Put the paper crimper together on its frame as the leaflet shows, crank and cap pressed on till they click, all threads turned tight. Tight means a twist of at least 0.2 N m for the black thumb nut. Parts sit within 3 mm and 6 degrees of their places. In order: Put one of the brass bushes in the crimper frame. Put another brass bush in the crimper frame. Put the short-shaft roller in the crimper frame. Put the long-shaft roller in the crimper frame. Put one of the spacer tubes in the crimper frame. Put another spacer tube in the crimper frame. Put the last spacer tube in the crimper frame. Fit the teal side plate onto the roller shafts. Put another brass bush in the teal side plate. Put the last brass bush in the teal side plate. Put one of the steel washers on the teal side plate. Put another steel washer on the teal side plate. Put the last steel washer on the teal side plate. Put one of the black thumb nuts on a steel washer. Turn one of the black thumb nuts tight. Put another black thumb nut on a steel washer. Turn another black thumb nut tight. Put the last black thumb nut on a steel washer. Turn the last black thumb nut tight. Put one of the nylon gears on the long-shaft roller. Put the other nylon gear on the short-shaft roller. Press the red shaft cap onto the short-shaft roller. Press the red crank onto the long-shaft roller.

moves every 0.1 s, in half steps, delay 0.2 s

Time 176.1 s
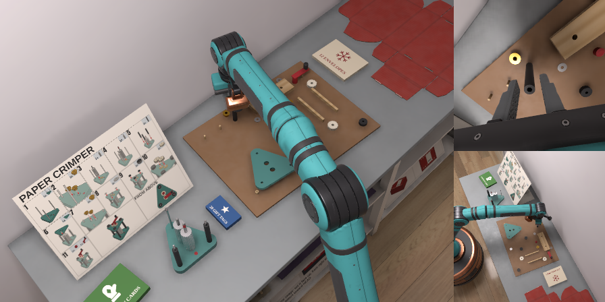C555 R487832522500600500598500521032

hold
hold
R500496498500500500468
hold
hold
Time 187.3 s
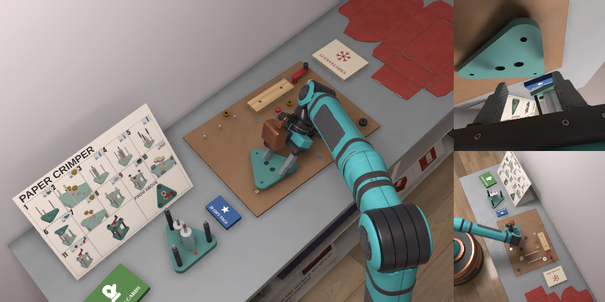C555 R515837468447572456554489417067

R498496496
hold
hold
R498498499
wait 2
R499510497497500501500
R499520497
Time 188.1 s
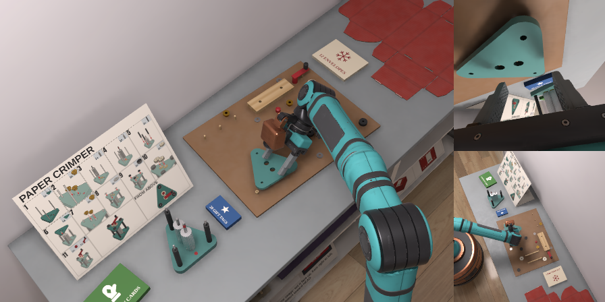C555 R515837468447572456554489417067

R499530497496500502500
R499532497
R499528497
R499522497
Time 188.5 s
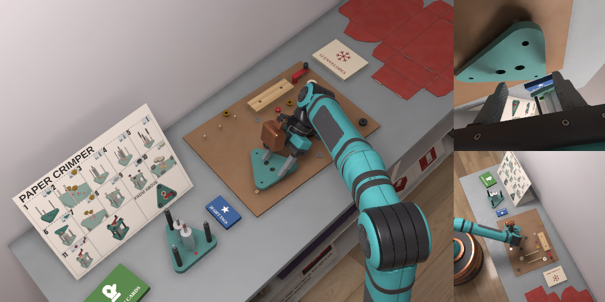C555 R515840468447571455555488417067

hold
hold
R500500500
R500500500500500500496
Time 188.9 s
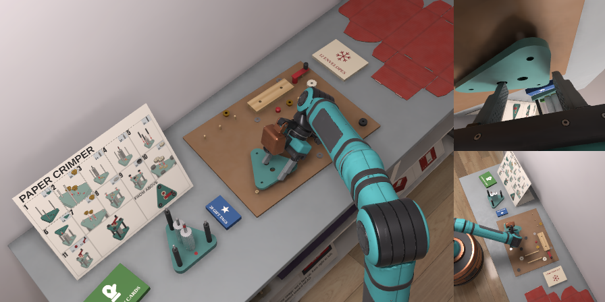C555 R515844468446571454555488417067

hold
R501498498500500500496
hold
R499498497501500498496
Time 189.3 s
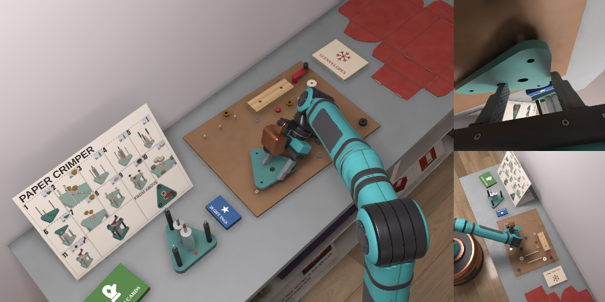C555 R515844468446571454555488417063

hold
R499498497499500497505
hold
hold
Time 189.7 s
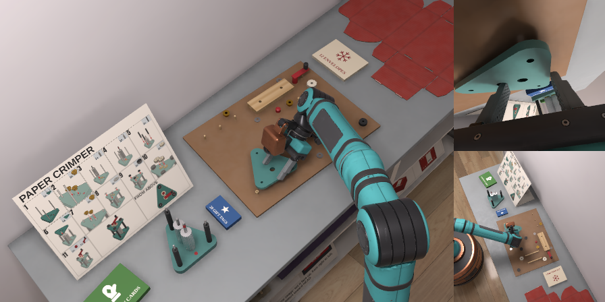C555 R515844468446571455555488417062

R499478497
R498454496
R485420486
R472398470
R446390443502496504500
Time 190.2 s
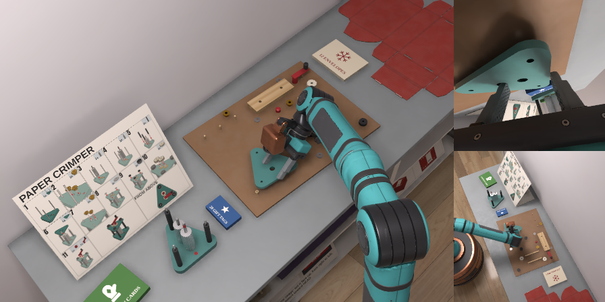C555 R514841468447571454555487417062

R424392419502494504500
R405406401504490505500
R395420390505488506500
R392432386505486506500
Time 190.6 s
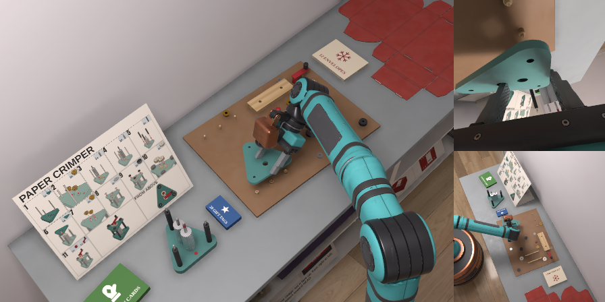C555 R506824459447571454556489418062

R388440382507484507500
R388442380506484509500
R386444380505484509500
R386446380505486509500
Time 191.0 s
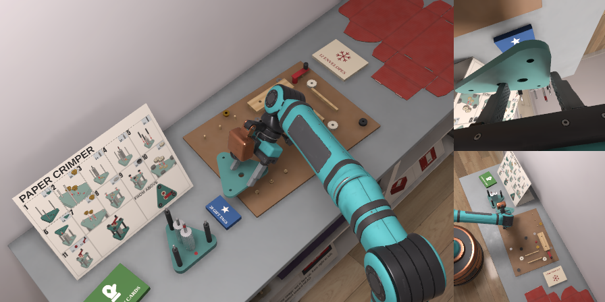C555 R486813439450572452564494423062

R387450380505486507500
R392458386505488507500
R403468396503490506500
R421488418
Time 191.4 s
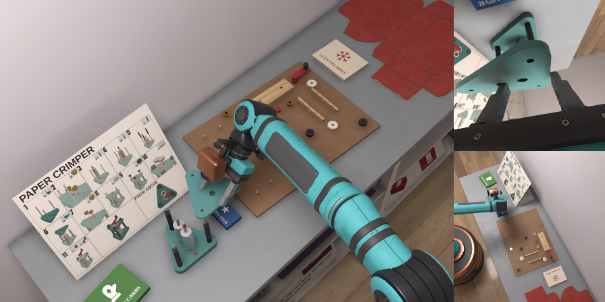C555 R470806423451572450569497428062

R442504439
R466510463500498503500
hold
hold
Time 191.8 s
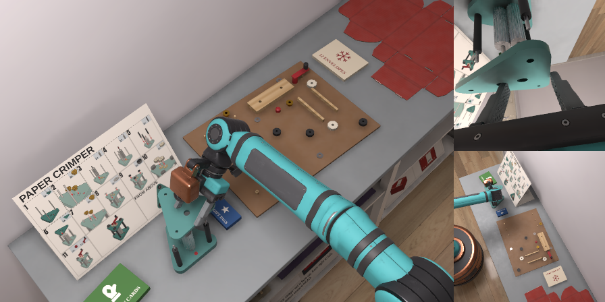C555 R458805410451571449572499430062

R501498499
hold
hold
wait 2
R504498499
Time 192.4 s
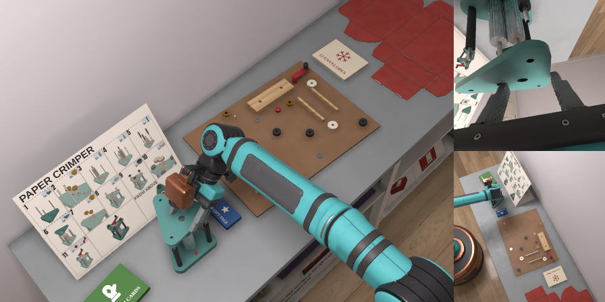C555 R457806408451571449572500431062

hold
hold
R503496500
R503496500
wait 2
R501498499
R504504499501500501500
R504508499
R504512499
R501512499501500501500
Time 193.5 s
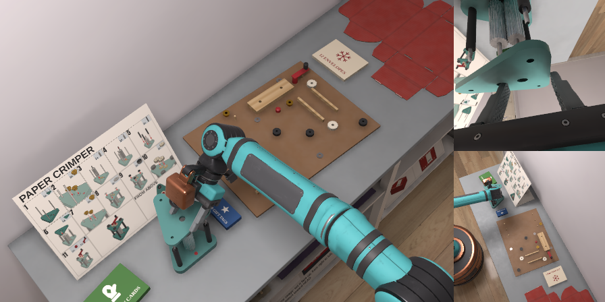C555 R457806408451571449572500431062

R501512499
R501512499
R503510500
R503512500
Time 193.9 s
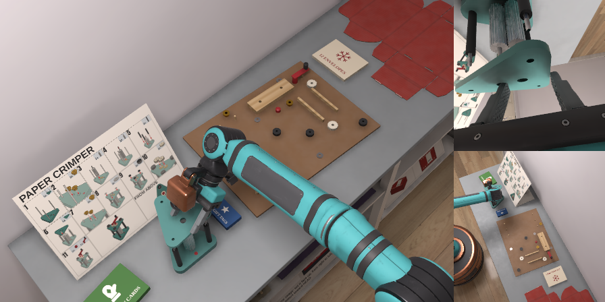C555 R457809408451571450572501431062

R503512500
R503512497
R503512497
R503512497
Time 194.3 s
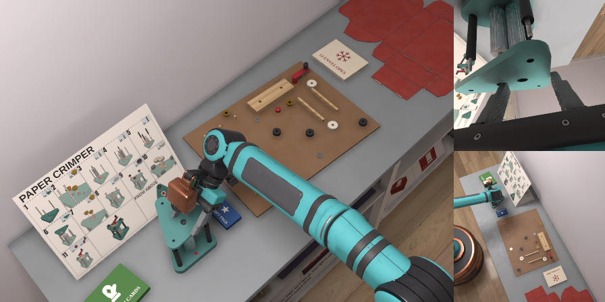C555 R457811408451571450572501431062

R501512499
R501512499
R501512499
R503512500
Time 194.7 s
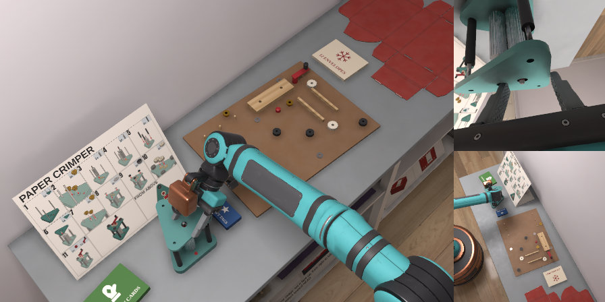C555 R457814408451571450572501431062

R503510500
R503506500
R501496499
hold
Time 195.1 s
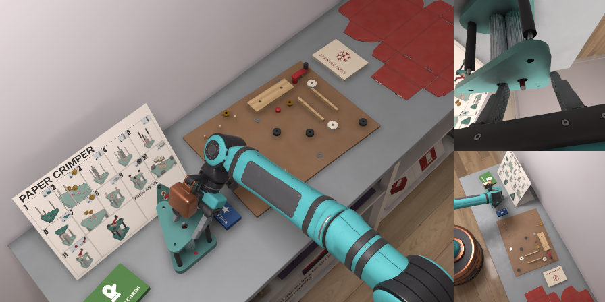C555 R457815408450571450572502431062

hold
hold
hold
hold
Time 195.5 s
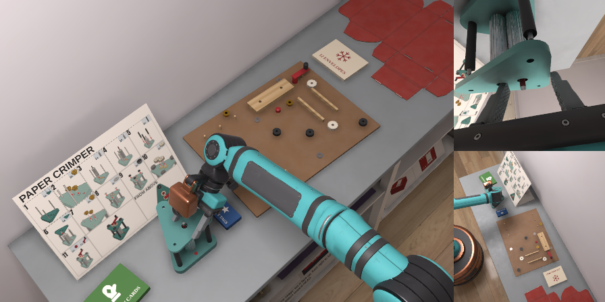C555 R457815408451571450572501431062

R501498499500500500510
R501498499500500500506
hold
hold
R503494500
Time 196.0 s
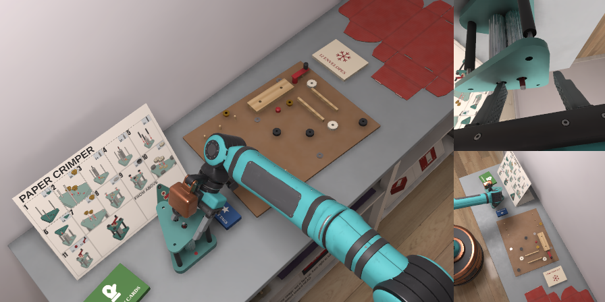C555 R457815408451571450572501431068

R503480500
R503464500
R501450499
R503448497
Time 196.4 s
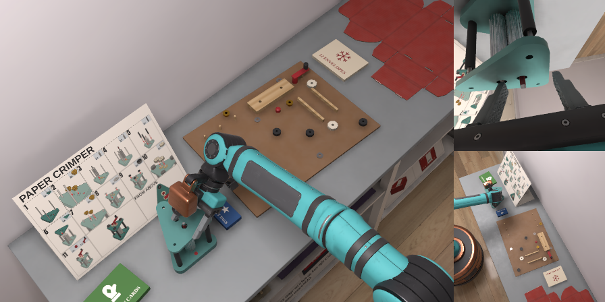C555 R457813408451571450572501431068

R503462497
hold
R501490499
hold
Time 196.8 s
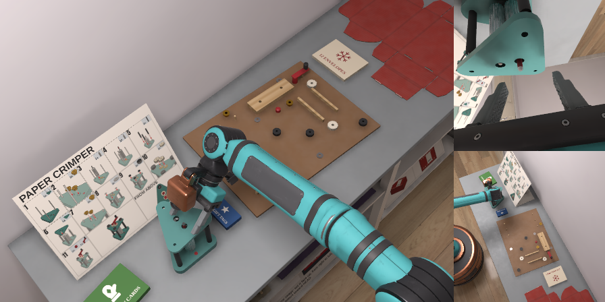C555 R457807408451571450572501431068

hold
R503496500499502501500
R514490512492510500500
R528482526483522500500
R544474544467536496500
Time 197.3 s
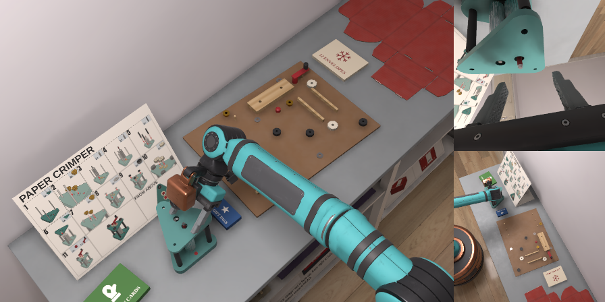C555 R457807408451571450572501430068

R555472555453550491500
R558474561441556489500
R558482559431558488460
R556492557427554489460
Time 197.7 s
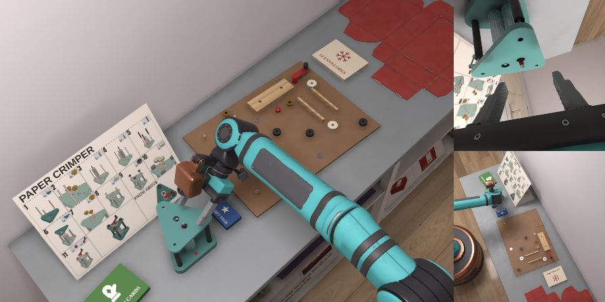C555 R463803415442563448556485419068

R553502553423550488462
R549512551420546488500
R546522548415542486500
R543534544412538486500
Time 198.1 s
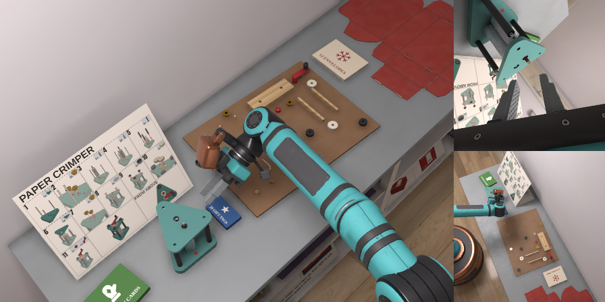C555 R472802425430545445529448420026

R537544539410534487500
R524556530407528486500
R505562515407520486500
R476556488415506486500
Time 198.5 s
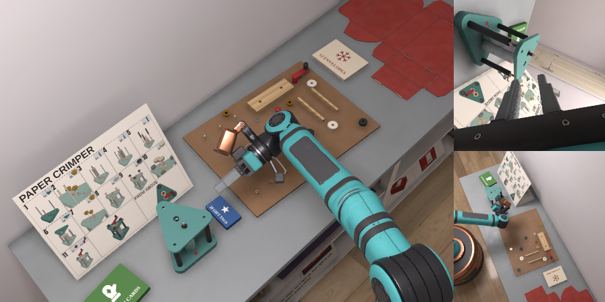C555 R478808432420524445509414450026

R448542465429496490500
R437524451452492495500
R441512453
R461502467
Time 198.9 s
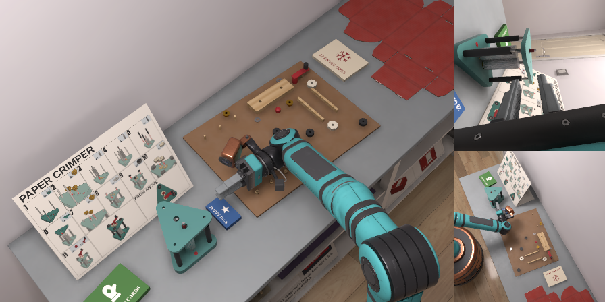C555 R474817430419503442501400493026

hold
hold
hold
hold
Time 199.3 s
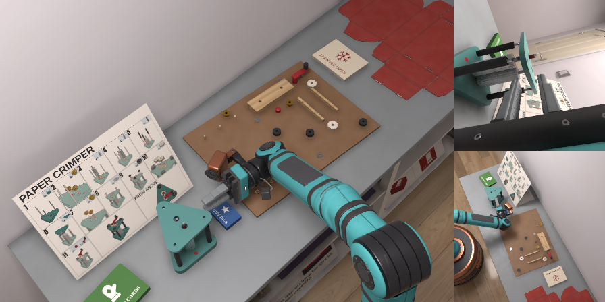C555 R468818426420499440500400500026

hold
R491498489
R480498480500498500500
R468498472
R464498470
R469498474
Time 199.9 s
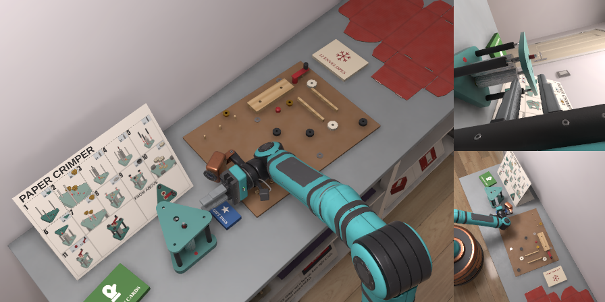C555 R466818424420500440500400500026

R477498479
R485498487
hold
hold
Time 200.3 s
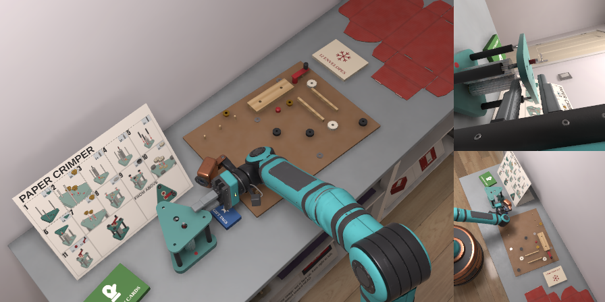C555 R461818420420500439500400500026

hold
R503498499500500500474
hold
hold
